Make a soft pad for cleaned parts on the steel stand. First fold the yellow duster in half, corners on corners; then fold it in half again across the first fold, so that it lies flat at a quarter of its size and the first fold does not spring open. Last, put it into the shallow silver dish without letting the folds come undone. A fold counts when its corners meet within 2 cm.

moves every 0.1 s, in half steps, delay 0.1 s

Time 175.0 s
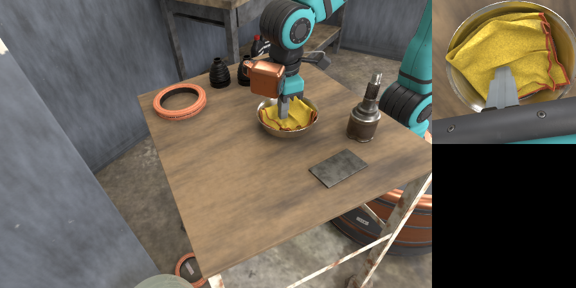C543 R526616392500600500520499402000

R500478503500500500510
R502458501500500500506
R501440498500502500500
R502432484500508500509
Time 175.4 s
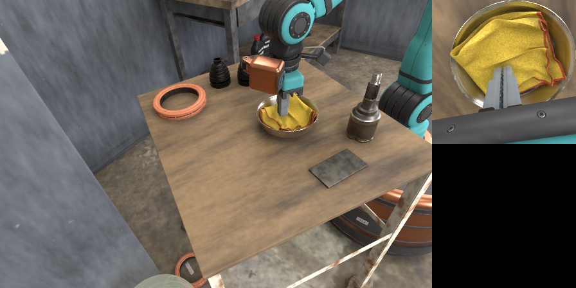C543 R526613392500600500520500402002

R500432468500516500519
R504446446500524500500
R504460429500532500509
R506476419500536500500
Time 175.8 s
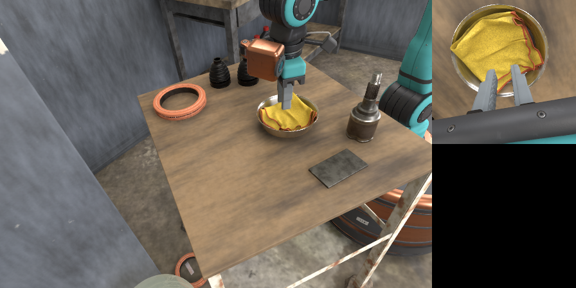C543 R526603386500600500511500401030

R506486419500536500500
R507492441500526500500
hold
hold
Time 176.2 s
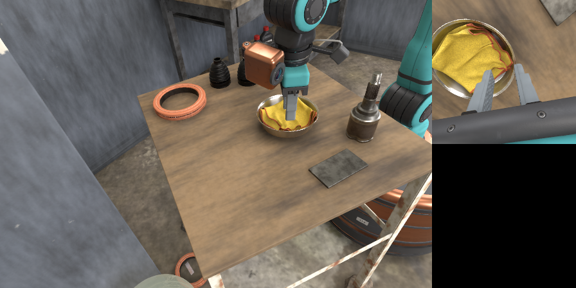C543 R527601375500600500494500400030

R501496498
hold
hold
R503510524500492500480
R505524548500484500470
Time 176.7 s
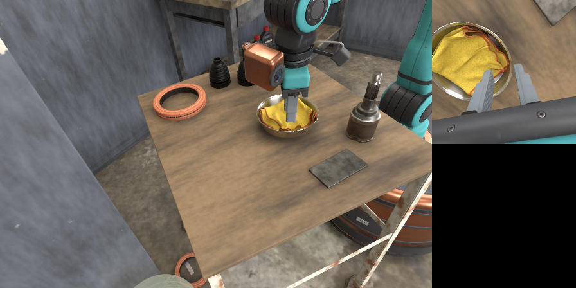C543 R527601374500600500493500400030

R505536562500478500500
R505544562500478500500
R503550551500480500500
R500550537500484500500
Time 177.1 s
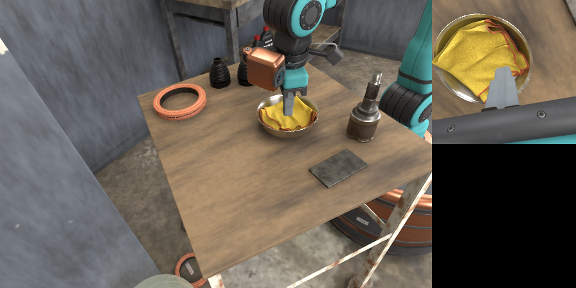C543 R527607382500600500503500400000

R501544523
R502536511499494502500
R503528507
R502520504
